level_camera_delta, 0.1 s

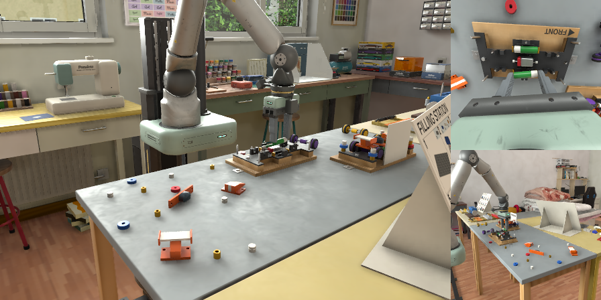R 162 287 1016, 0 100 0, 72 0 70, 52. Camera 373, 0 31 95, 100 0 0

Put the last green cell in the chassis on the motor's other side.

R502510493500514500490
